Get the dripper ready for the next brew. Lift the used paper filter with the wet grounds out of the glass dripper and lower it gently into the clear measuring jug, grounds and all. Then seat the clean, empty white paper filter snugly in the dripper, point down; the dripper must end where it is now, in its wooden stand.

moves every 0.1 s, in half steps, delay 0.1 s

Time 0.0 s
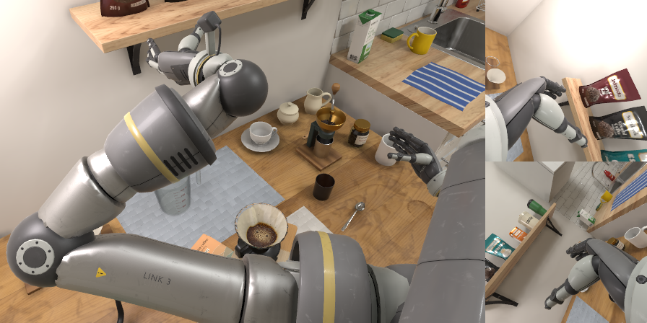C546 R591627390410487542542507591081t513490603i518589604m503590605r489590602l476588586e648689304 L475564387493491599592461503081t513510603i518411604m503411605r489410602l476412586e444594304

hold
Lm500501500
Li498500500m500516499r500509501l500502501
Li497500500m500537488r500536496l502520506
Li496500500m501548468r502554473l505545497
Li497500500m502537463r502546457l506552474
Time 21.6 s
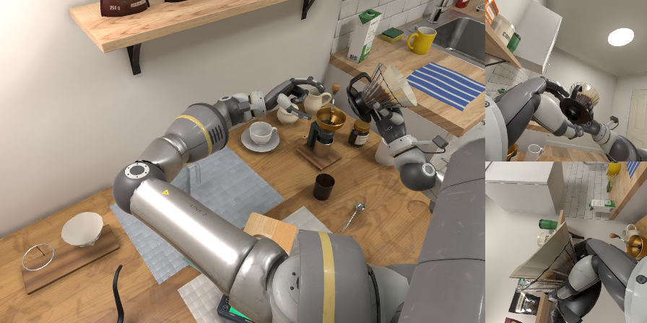C546 R581610412430439536534515593065t512498605i517579605m503572606r490571602l477575591e666657336 L544611410588520457454560434052t513495604i520430605m505431605r492466556l482467550e459614347

L497448509523514527500t500488500i500511500m500511500
L505448507522514525500t500489500i500512500m500511500
L515450506522514525500t500490500i500505500m500505500
L523452504522512525500t500492500i500505500m500505500
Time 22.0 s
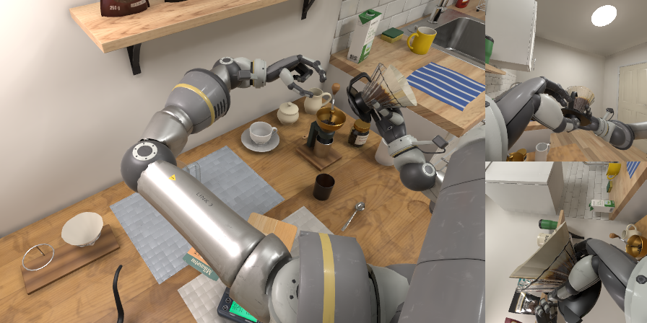C546 R581610412430439536534515593065t512498605i517579605m503572606r490571602l477575591e666657336 L545602411579541454438559448028t513483605i520442605m505442605r492466556l482467550e462607351

L527452502522512525500t501491498i500506499m500505498r500500499
L528452499522514525500t500501500i500501500m500501500r500500499e540444524
L530454499520514525500t500499500i501500500m500500501r500501500
L533458501522514525500t500491498i499505499m500504499r500500499l500500499
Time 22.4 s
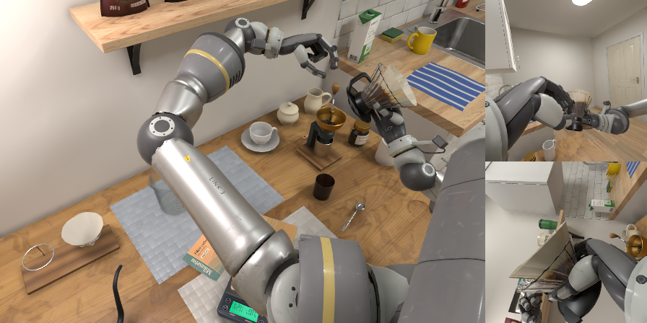C546 R581610412430439536534515593065t512498605i517579605m503572606r490571602l477575591e666657336 L550592412564562455423553464018t513476604i520446605m505446604r492466555l482467550e470597356

L536464500522514525500t502475491i498513496m500512495r500500498l500500498
L540470497523512527500t500501500i500499500m501500500r500499500l501500500
L546476496523512527500m500495502r500500501
L548478496522514525500l500500501
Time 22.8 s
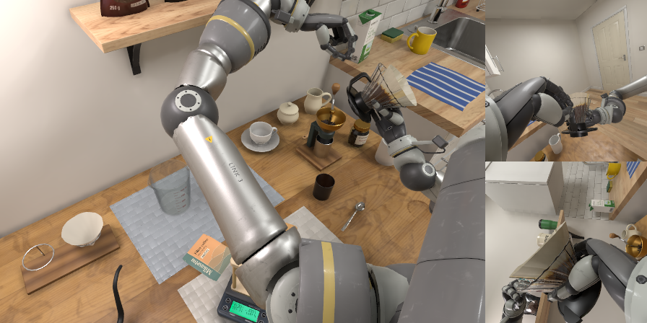C546 R581610412430439536534515593065t512498605i517579605m503572606r490571602l477575591e666657336 L557586412546580461411542480002t514466601i519451604m505451603r492466554l482467549e481586361

L548480496522514525500l500500501
L548484496522514525500
L548486494522512525500
L546492494522512525500
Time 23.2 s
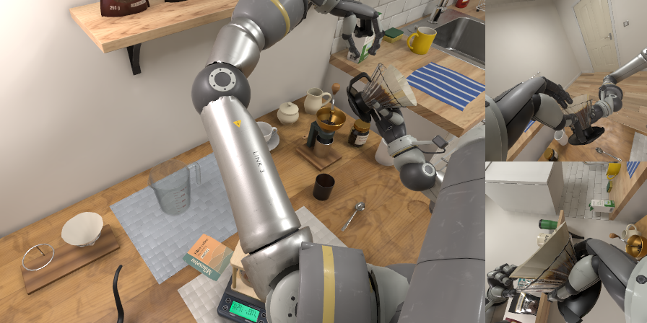C546 R581610412430439536534515593065t512498605i517579605m503572606r490571602l477575591e666657336 L568582412524593473403524497018t513476604i520446605m505445605r492466555l482467550e497575364

Rt503525501i500478500m501491499l498502499 L544500495522514525500
L544508497522514525500
L544510497523514527500
L544510495520512525500
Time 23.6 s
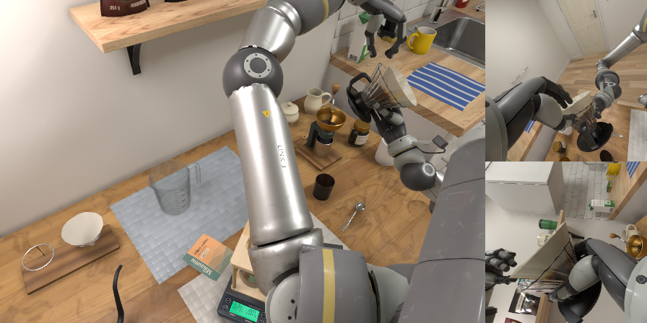C546 R581610412430439536534515593065t511498605i517579605m503572606r490571602l477575591e666657336 L577583411503599488401504510019t513476604i520446605m505445605r492466555l482467550e509570364

L542510495520512523500
L536508496517510519500
L526506498515508516500
L514504498510506511500
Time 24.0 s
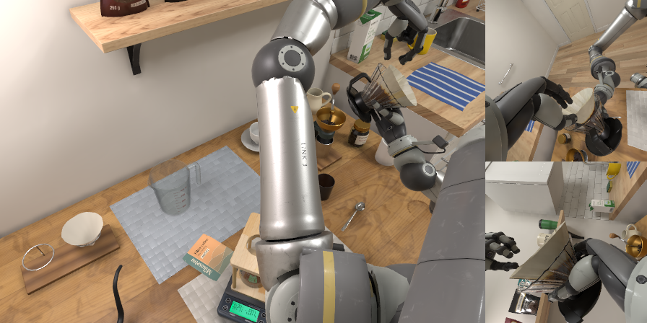C546 R581610412430439536534515593065t511498605i517579605m503572606r490571602l477575591e666657336 L584585411488599501402488517019t513476604i520446605m505445605r492466555l482467550e519566363

hold
L500500500500500500500
L500500500
Rt505525501m501490499l497502500
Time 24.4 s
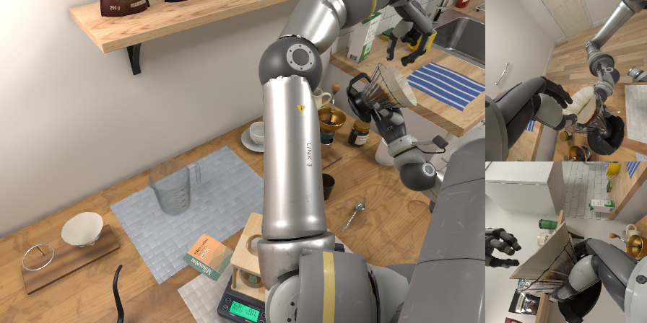C546 R581610412430439536534515593065t511498605i517579605m503572606r490571602l477575591e666657336 L585586411486599503403486518019t513476604i520446605m505445605r492466555l482467550e520566363

L500506498
L497516496500502500500
L498524498
L498522500
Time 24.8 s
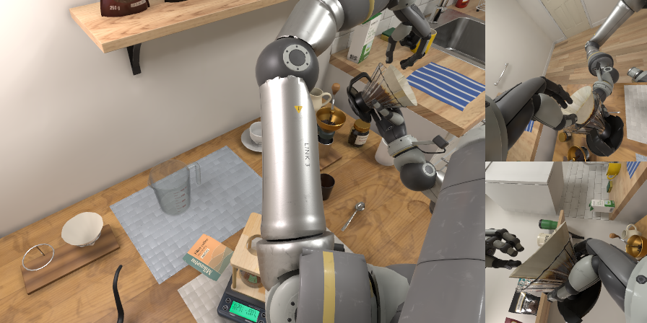C546 R581610412429439535534515593065t512498605i517579605m503572606r490571602l477576591e666657336 L585588411486599503403486518019t513476604i520446605m505445605r492466555l482467550e519566363

L498520500
L498518498
L496514501
L498506500
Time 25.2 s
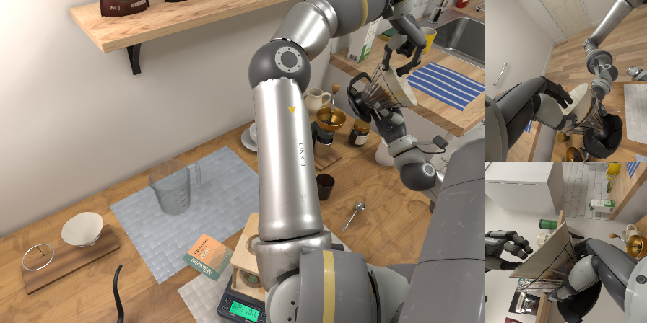C546 R581610412430439535534515593065t512498605i517579605m503572606r490571602l477576591e666657336 L584592411486599503403486518019t513476604i520446605m505445605r492466555l482467550e516568364

hold
hold
hold
hold
L498500500t500498500i500503500m500504500
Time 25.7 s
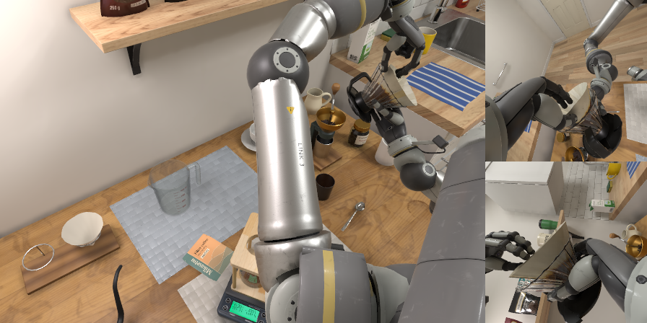C546 R581610412430439535534515593065t512498605i517579605m503572606r490571602l477576591e666657336 L584592411486599503403486518019t513476604i520446605m505445605r492466555l482467550e516568364

Lt500496500i500504500m500505500
Li500504500m500505500
Li500504500m500505499
Lt499497500i500504500m500505500
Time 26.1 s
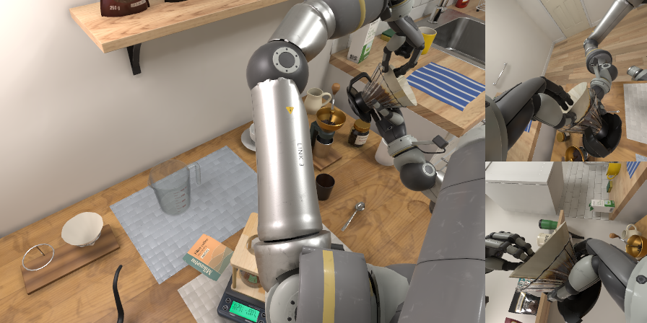C546 R581610412430439536534515593065t512498605i517579605m503572606r490571602l477576591e666657336 L584592411486599503403486518011t513473604i520449605m505450605r492466555l482467550e516568364

Li500504500m500505500
Lt500497500i500505500m500504500
Lt500497500i500505500m500504500
Rt502525501m500491499l499501500 Lt500496500i500505500m500503500
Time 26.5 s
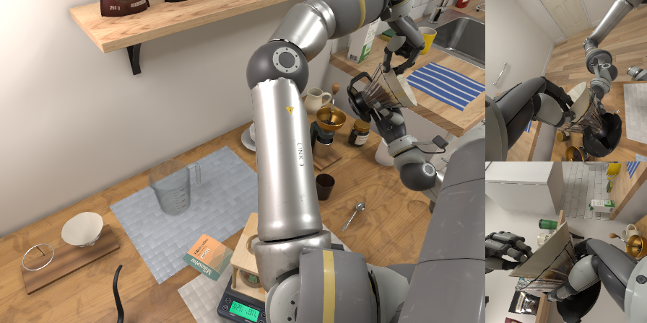C546 R581610412430439536534515593065t513497605i517579606m504571606r490571602l476576591e666657336 L584592411486599503403486518002t513470604i520455605m505456605r492466555l482467550e516568364

hold
Lt500497499i499501499m500501499
Lt501493497i499503498m500503497r500500498l500500498
Rt501525501 Lt501489496i498504498m500505497
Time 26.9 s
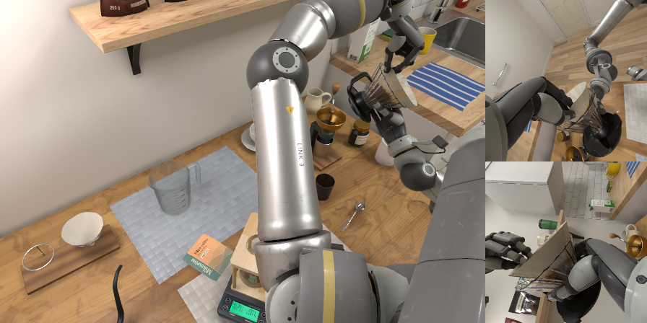C546 R581610412430439536534515593065t513497605i517579606m503571606r490571602l476577591e666657336 L584592411486599503403486518000t512469604i520457605m505457605r492466555l482467550e516568364

Li499504498r500500497l501500498
L500498500i499505498m499505498l501500498
L512486496r500500498
R498502500 L523474494r500500498l500500498
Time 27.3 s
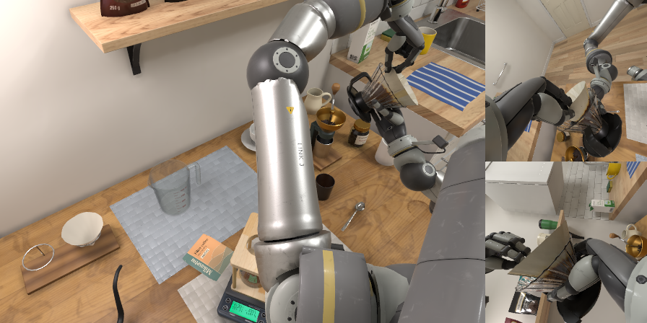C546 R581610412429439536534515593065t513497605i517579606m503571606r490571602l476577591e666657336 L584592411486599503403486518000t513468604i520457605m505458605r492466552l483467547e517568364

R494516501t500525501l500500499 L527468493r500500498l500500498
R488534502500500498500 L521468494
R486550502499500492500 L514468498r500500498l500500498
R492556501496500487500 L508472499
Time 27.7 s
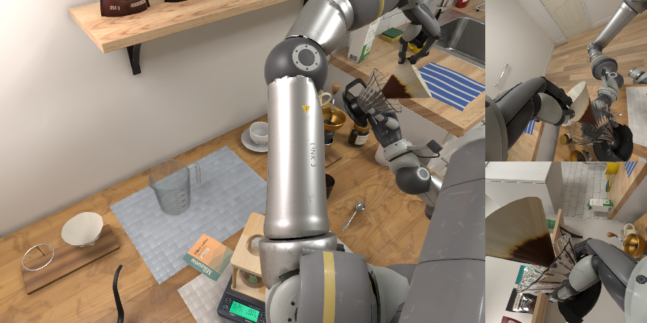C546 R579617412428441536534514593065t511498605i517579606m503572606r490571602l477577590e664661335 L589585410486599503403486518000t513468604i520457605m505458605r492467550l482467545e524566363

R504552499494500479500 L506482497
R510546496495500472500 Lr500499498l500499499
R512538496495500472500t504525501l499500501
R510534498494500477500
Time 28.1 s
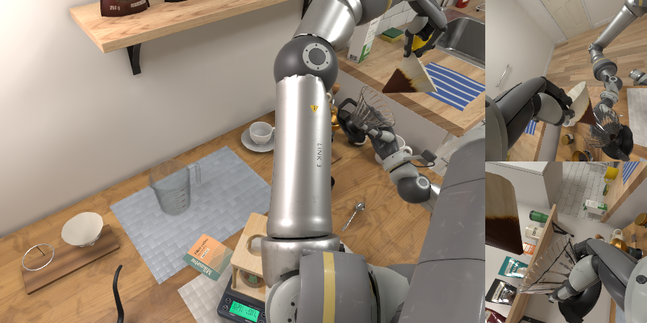C546 R580627412420454537536512592065t510498605i517579606m503572606r490571602l477577590e668660333 L590582410486599503403486518000t513468604i520457605m505458605r492466548l482466544e526565363

R508526499497500480500
R506518499498500486500
Lr499499499l500499499
hold
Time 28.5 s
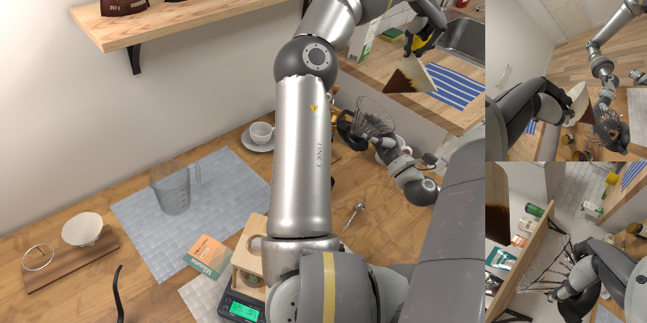C546 R581633412415465539538509592065t512497605i517578606m503571607r490571602l477578591e673655331 L590582410486599503403486518000t513468604i520457605m505458605r492466548l482466543e526565363

hold
hold
hold
hold
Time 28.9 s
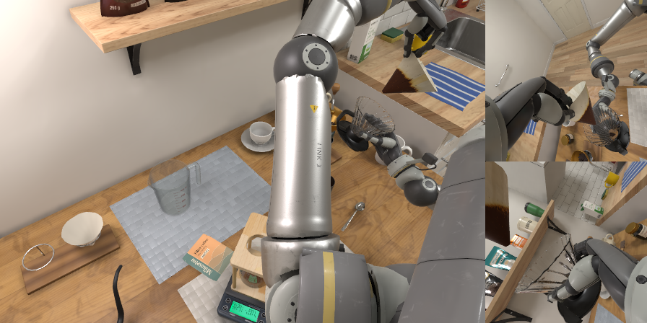C546 R581633412415465539538509592065t512497605i517578606m503571607r490571602l477578591e673655331 L590583410486599503403486518000t513468604i520457605m505458605r491465547l482465543e526565363

hold
hold
hold
Rl498500500 L474500500501494496500
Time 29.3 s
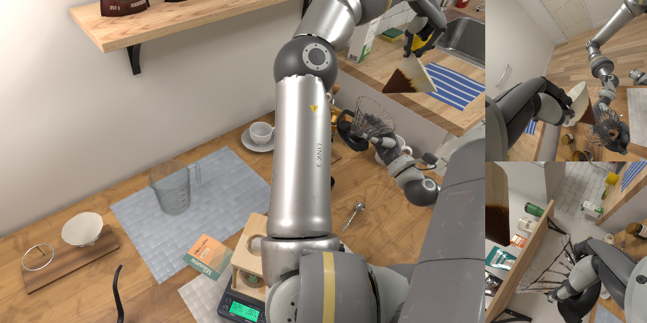C546 R581633412415465539538509592065t512497605i517578606m503571607r490571602l477578591e673655331 L590582410486599503403486518000t513468604i520457605m505458605r491465547l482465543e526565363

L445502501503488493500e423490488
L415502500505480491500
L400504498504476489500
L392506500504474489500
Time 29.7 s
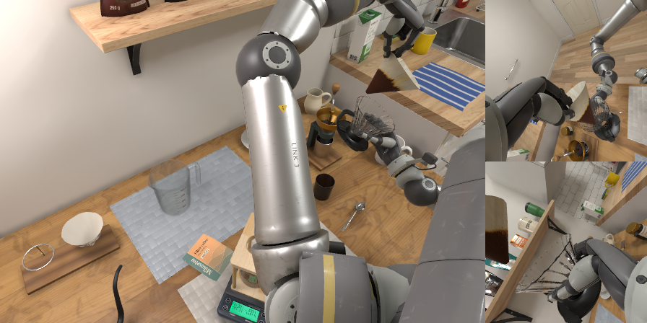C546 R581632412415465538538509592065t512497605i517578606m503571607r490571602l476577591e673655331 L574583410492600504400491505000t513468604i520458605m505458605r491465547l482465543e505564359

L389510502504474489500
L391514500504474489500
R500498498 L392520498505474491500
L396532499503474493500
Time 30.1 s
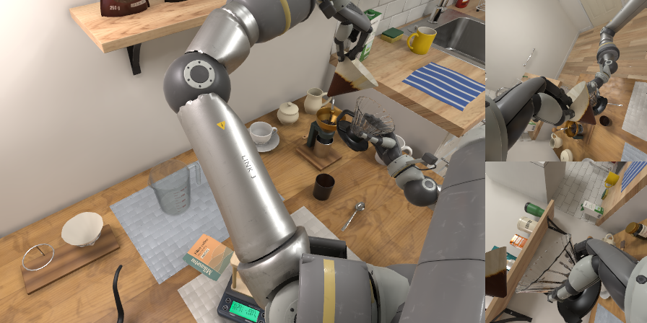C546 R581633412415465538538509592065t512497605i517578606m503571607r490571602l476577591e673655331 L551586410498600507401499485000t513468604i520458605m505458605r491465547l482465543e481569350

L399540501501474494500e417536453
L403550500501476494500e423540450
L407554499501478494500e428554457
L409560499501478496500e433568462
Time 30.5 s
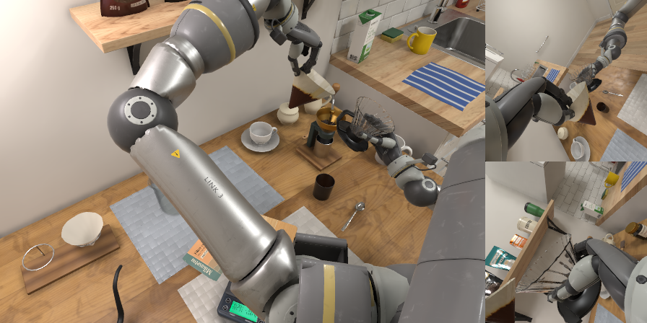C546 R581633412415465539538509592065t512497605i517578606m503571607r490571602l476577591e673655331 L530597410502600508406505467000t513468604i520458605m505458605r491465547l482465543e464578340

L409562501501476496500
L411564501499476496500
L413562500501478496500
L411562499501478496500
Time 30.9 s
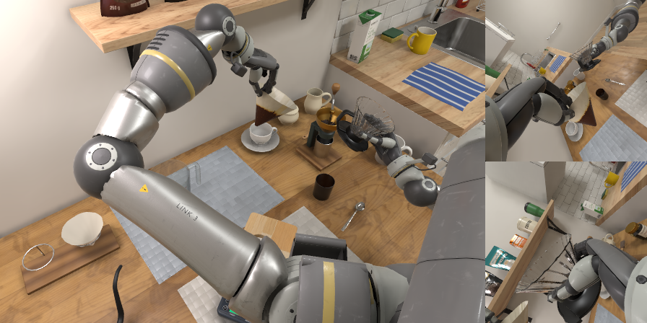C546 R581633412415465539538509592065t512497605i517578606m503571607r490571602l476577591e673655331 L510611410504599509413508451000t513468604i520458605m505458605r491465547l482465543e452592331

L409562499501478496500
L409562501501478496500
L411562501502478498500
L411562501500478498500
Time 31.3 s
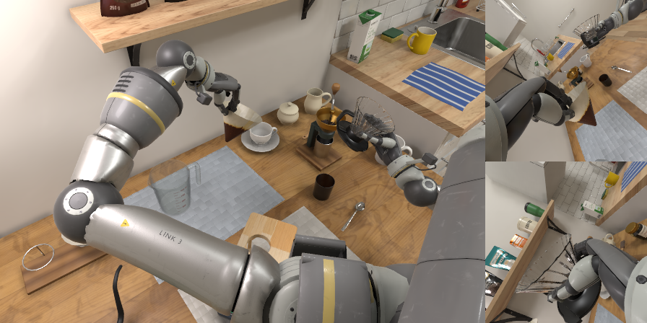C546 R581633412415465539538509592065t512497605i517578606m503571607r490571602l476577591e673655331 L493622410506599511421511439000t513468604i520458605m505458605r491465547l482465543e447602324

L411564501499478496500
L411564501501476496500
Rl500500499 L411562499501476496500
L411562499501478496500
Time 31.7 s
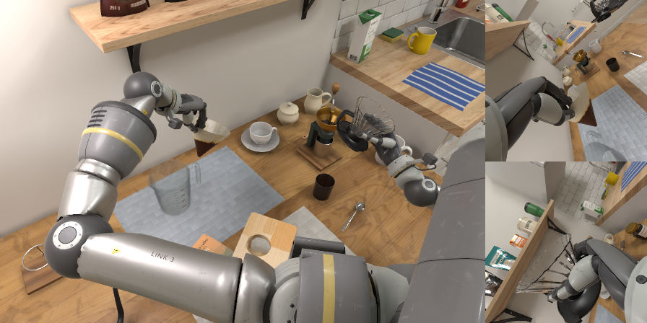C546 R581633412415465539538509592065t512497605i517578606m503571607r490571602l476577591e673655331 L471638410507599512435514425000t513468604i520458605m505458605r491465547l482465543e443613313

L413562500501478496500
L415560500501478496500
L419556499501480496500
L437544498502484498500
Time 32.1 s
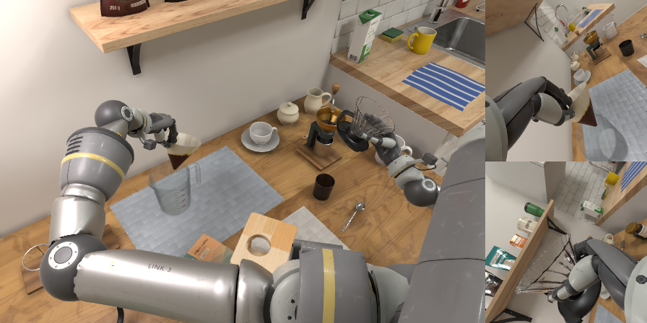C546 R581633412415465539538509592065t512497605i517578606m503571607r490571602l477577590e673655331 L453651410508599514448517416000t513468604i520458605m505458605r491465547l482465543e442617308

L457530499502488500500
L478514500500494500500
hold
hold
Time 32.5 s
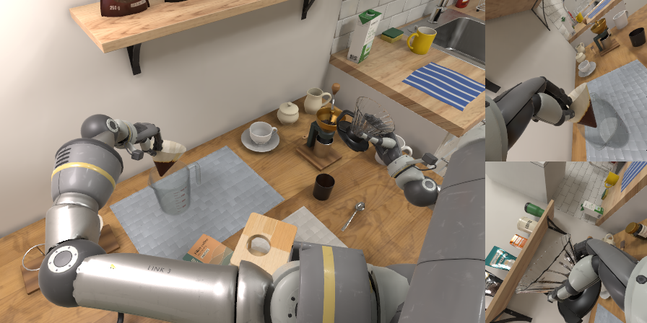C546 R581633412415465539538509592065t512497605i517578606m503571607r490571602l477577590e673655331 L447655409508599515453517414000t513468604i520458605m505458605r491465547l482465543e442618307

hold
Rt504525501m500491498l499499501
hold
hold
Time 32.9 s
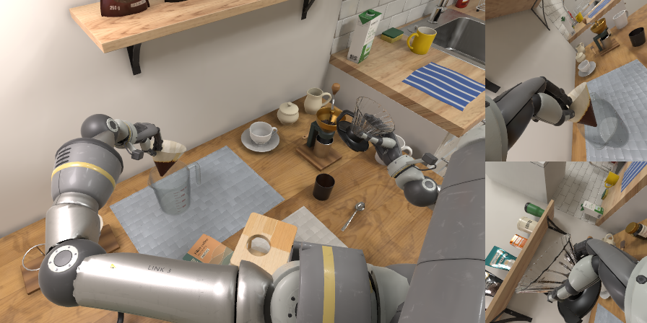C546 R581633412415465539538509592065t513497605i517578606m503571606r490571602l477577590e673655331 L447655409508599515453517414000t513468604i520458605m505458605r491465547l482465543e442618307

L500500500
Lt500490497i499504499m500506497r500499500
hold
Rt501526501i501480500m500493499
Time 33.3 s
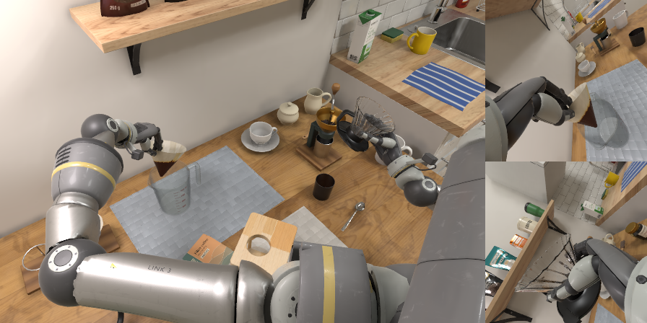C546 R581633412415465539538509592065t513497605i517578606m503571606r490571602l477577590e673655331 L447655410508599515453517414000t512468604i520457605m505458605r491465547l482465543e442618307

hold
hold
L502522498498500500500
L501546496496500503500
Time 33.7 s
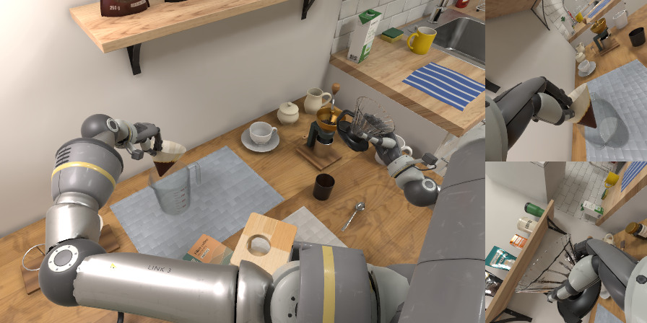C546 R581633412415465539538509592065t512497605i517578606m503571606r490571602l477577590e673655331 L447657409508599514453516413000t512468604i520457605m506458605r491464547l482465543e442618307

L501564496494500503500
L501568496492500503500
L501566496493500505500
L501560496495500505500
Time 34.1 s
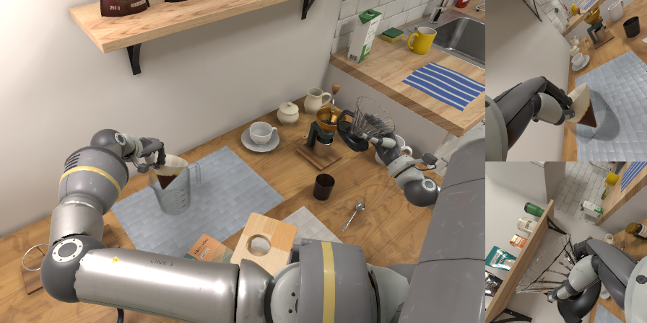C546 R581633412415465539538509592065t512497605i517578606m503571606r490571602l477577590e673655331 L447671408505599509452510413000t512468604i520457605m506458605r491464547l482465543e442617309

L502546498494500503500
L500534498
L500526498496500503500
L500524498496500503500
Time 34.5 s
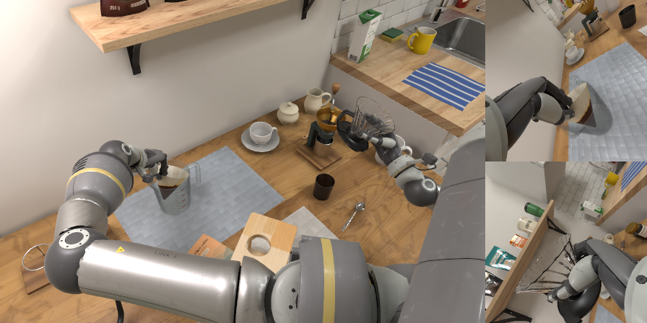C546 R581633412415465539538509592065t512497605i517578606m503571606r490571602l477577590e673655331 L447680408503600506452507413000t512468604i520457605m506458605r491464547l482465543e443617312

L500524498496500503500
L500526498494500503500
L500526500
L500522500496500503500
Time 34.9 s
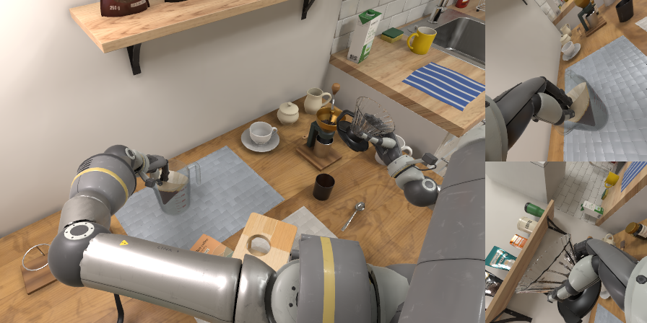C546 R581633412415465539538509592065t512497605i517578606m503571606r490571602l477577590e673655331 L447684407501600503452503412000t512468604i520457605m506458605r491464547l482465543e443616314

L500514498
hold
hold
hold
